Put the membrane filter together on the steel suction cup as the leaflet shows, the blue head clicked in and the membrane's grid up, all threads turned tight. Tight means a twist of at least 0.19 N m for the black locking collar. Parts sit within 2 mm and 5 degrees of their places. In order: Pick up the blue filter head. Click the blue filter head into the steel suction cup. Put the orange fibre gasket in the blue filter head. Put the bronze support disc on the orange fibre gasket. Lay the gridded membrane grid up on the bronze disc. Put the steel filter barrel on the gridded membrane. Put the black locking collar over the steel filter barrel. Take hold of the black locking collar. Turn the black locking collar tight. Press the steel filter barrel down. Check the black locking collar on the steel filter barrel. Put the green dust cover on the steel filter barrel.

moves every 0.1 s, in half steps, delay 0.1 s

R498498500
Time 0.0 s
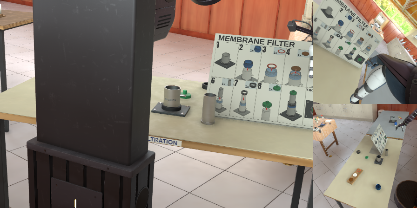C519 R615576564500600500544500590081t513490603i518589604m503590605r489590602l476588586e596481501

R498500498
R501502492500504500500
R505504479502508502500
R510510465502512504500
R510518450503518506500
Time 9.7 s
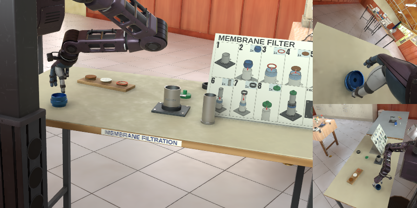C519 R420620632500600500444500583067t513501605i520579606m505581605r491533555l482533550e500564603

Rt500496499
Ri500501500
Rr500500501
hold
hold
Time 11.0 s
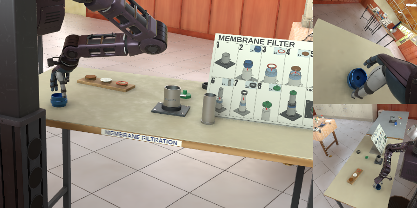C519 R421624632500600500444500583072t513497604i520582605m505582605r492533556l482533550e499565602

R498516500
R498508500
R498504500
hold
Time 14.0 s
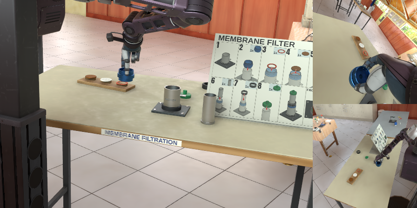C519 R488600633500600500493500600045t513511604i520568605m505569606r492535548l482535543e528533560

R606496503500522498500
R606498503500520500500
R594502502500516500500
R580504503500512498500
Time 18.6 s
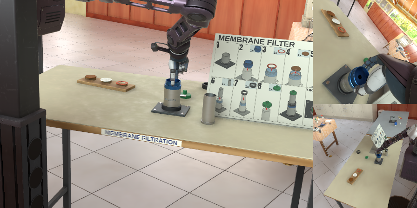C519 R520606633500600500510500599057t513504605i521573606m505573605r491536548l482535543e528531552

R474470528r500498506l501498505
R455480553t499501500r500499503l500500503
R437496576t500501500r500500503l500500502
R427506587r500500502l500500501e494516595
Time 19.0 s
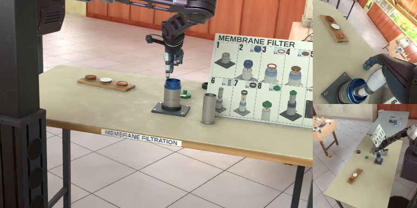C519 R512602643500600500510500599061t513502605i520576606m505576605r491534553l481534548e529532561

R424514589l501499502
R426516589r500500502
R425520587
R425524587r500500501
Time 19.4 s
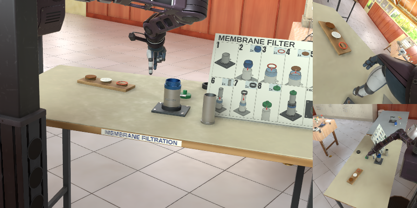C519 R497606662500600499510501599061t513502605i520576606m505576605r491534555l482533550e524537583

R425526587e452528595
R425530585e444528592
R429534583e435530586
R433538581
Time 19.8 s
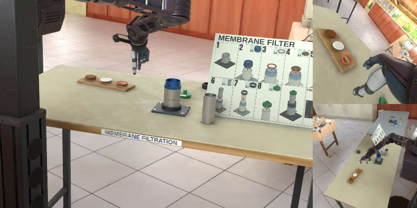C519 R480613682500600499510501599061t513502605i520576606m505576605r491534555l482533550e512544603

R440540570
R450544557
R466540538
R481532521
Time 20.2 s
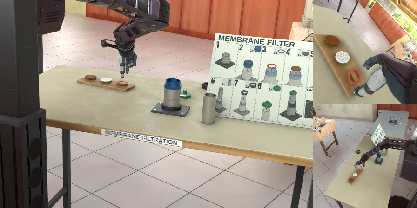C519 R471621692500600499510501599061t513502605i520576606m505576605r491534555l482533550e498550614

R492518507
hold
hold
hold
hold
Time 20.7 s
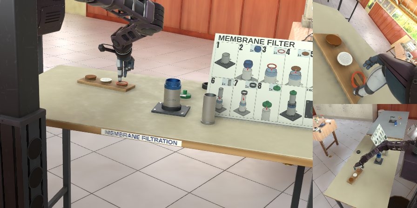C519 R471624693500600500510500599061t513502605i520576606m505576605r491534555l482533550e496552615

R498500500
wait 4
R498498498
R498496498
hold
hold
hold
R500510494
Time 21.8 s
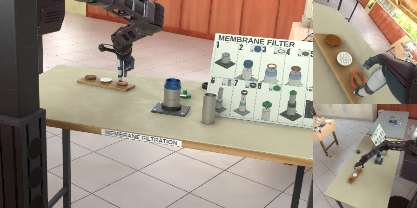C519 R471623693500600500510500599061t513502605i520576606m505576605r491534555l482532550e496552615

R503520492
R504524494
R500520496
R496510498
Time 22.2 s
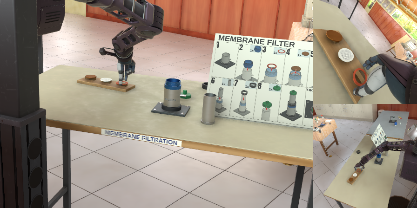C519 R472628692500600500510500599061t513502605i520576606m505576605r491534555l482532550e496555614

hold
hold
hold
Rt500511500i500489500m500489500
Rt500501500i500501500m500499500
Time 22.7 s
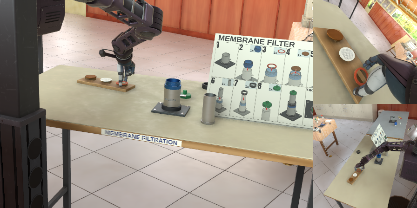C519 R471628692500600500510500599050t513507605i520570606m505571605r491534555l482533550e495555614

Rt500502500i500499500m500497500
Rt500503500i500497500m500495500
Rt500503500i500492500m500495500
Rt500503500i500497500m500495500
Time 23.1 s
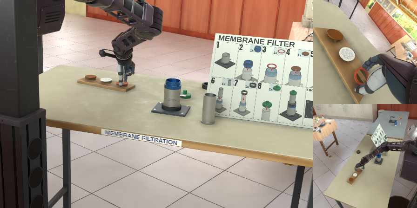C519 R471628692500600500510500599045t513509605i520567606m505567605r491534555l482533550e495555614

Rt500504500i500497500
hold
Rt500500499
Ri500499499r500500499
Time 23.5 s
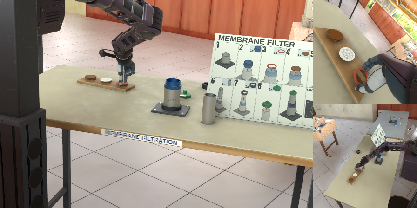C519 R471628692500600500510500599044t513510605i520566606m505566606r491534555l482533550e495555614

R498492498l500500499
R500476496t500502500i500499499m500498499
R509458487e530472492
R522448471m500498500e549462477
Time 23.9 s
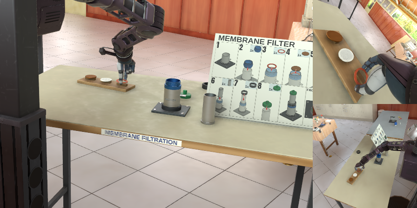C519 R473623691500600500511500599044t513509604i520566605m505565605r491534554l482532549e498552613

R537446450e563462458
R552446433e574462437
R561450422e573462427
R565456416
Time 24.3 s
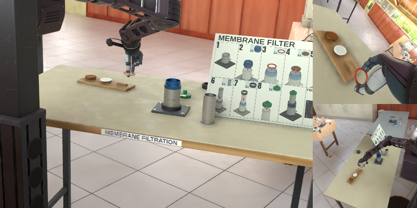C519 R484612677500600501511499599043t513509604i520566605m505565606r491534554l482532549e513544601

R565462416
R569466413
R568470411
R568472411
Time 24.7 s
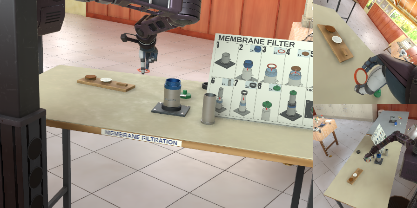C519 R499605659500600500511500599043t513509604i520566605m505565606r491534554l482532549e524538582

R568476411e529462398
R570480411
R565484416
R559490424
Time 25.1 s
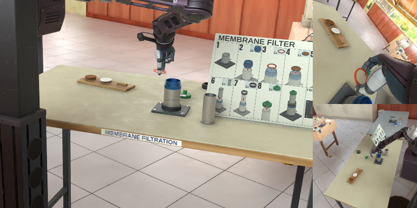C519 R512601643500600500510500599043t513509604i520566605m505565606r491534554l482532549e529531561

R546498441
R531506460
R517510479
R505506492
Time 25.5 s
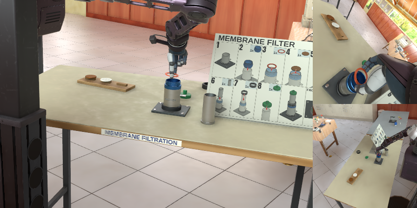C519 R519602633500600500510500599043t513509604i520566605m505565606r491534554l482532549e528529551

hold
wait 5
R498500502
hold
hold
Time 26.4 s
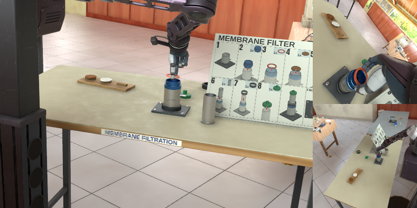C519 R519602633500600500510500599043t513509604i520566605m505565606r491534554l482532549e528529551

R498500500
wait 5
R500500500501500516500
R502502500502500530500
R506502502504500538500
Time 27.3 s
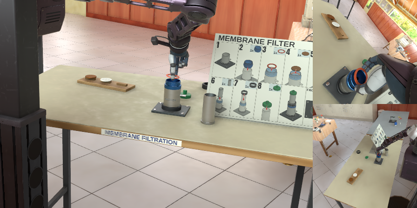C519 R519603633493600500510501599043t513509604i520566605m505565606r491534554l482532549e528529551

R506502502504500536500
R504504504503500522500
R500506502503500508500
R498504500
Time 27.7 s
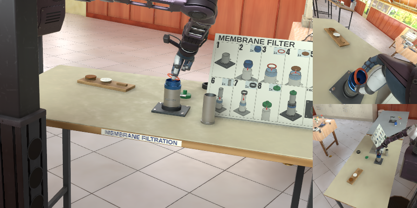C519 R520604634473596503510500599043t513509604i520566605m505565606r491534554l482532549e528530551

R498504498
R500502500
hold
hold
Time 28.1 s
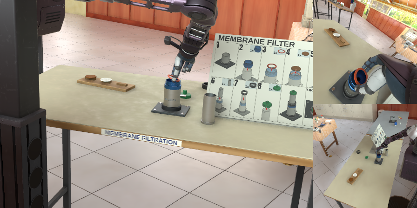C519 R521605634473596503510500599043t513509604i520566605m505565606r491534554l482532549e528530551

hold
Rt500501500m500499500
Rt500501500m500500501
Rt500498500i500502500m500502500
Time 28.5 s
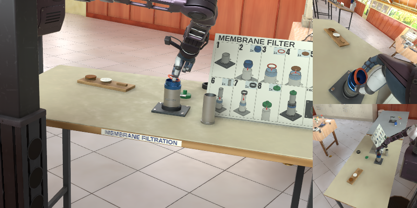C519 R521604634473596503510500599044t513509604i520566605m505565606r491534554l482532549e528530551

Rt500495500i500505500m500504500
Rt500491500i500509500m500511499
Rt500495500r500500501l500500501
Rm500506499
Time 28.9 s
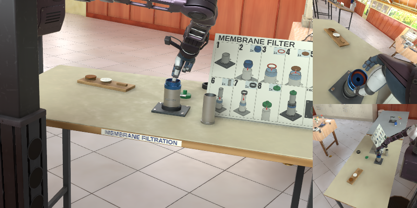C519 R521604634473596503510500599060t512502604i520574605m505575605r491534555l482532550e528530551

Rt500501500
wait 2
R488488507
R477478518
R454480539500500496500
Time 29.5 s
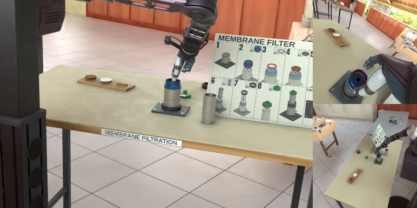C519 R520603635473596503510500599060t512503604i520575605m505576605r491534555l482532550e529529552

R434488558500500494500e503494554
R420498569500500494500
R417504574500500494500
R415508574497502492500
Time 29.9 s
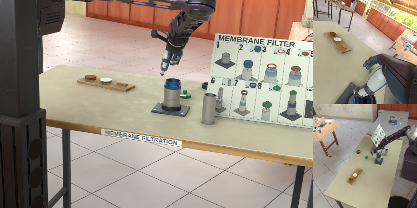C519 R504602648477597502510500600060t512503604i520575605m505576605r491534555l482532550e529530566

R415508574499502492500
R417510574499500492500
R418512571499500492500
R418514571499500490500
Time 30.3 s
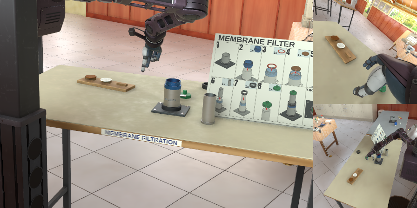C519 R487604664483599501510501599060t512503604i520575605m505576605r491534555l482532550e523537585

R416514572501500490500e452522591
R416516572501500490500
R418518571499500492500
R416520572499500492500
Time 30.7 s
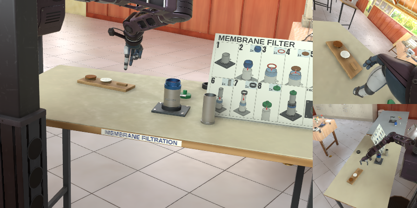C519 R471608679489599501510501599060t512503604i520575605m505576605r491534555l482532550e511542604

R418518571499500490500
R418522569501500490500e413518574
R418524569501500492500e404516568
R420528569501500492500e396520559
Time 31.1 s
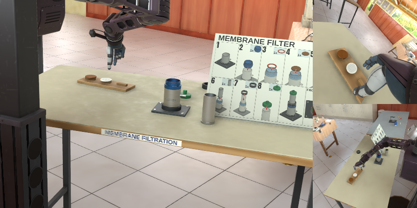C519 R454613694495600500510500599060t512503604i520575605m505576605r491534555l482532550e493546620

R422530567500500494500e387524551
R432532559500500494500e388524539
R445532548502500494500e395528523
R464530530e418532507
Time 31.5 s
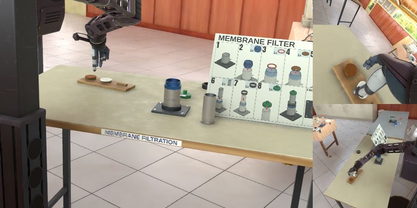C519 R441618706499600499510501599060t512503604i520575605m505576605r491534555l482532550e470551629

R481528515e444530498
R494518506
hold
hold
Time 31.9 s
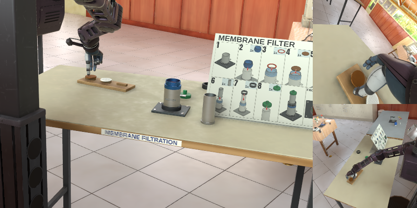C519 R438623709500600500510500599060t512503604i520575605m505576605r491534555l482532550e462555629

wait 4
R500500498
hold
hold
hold
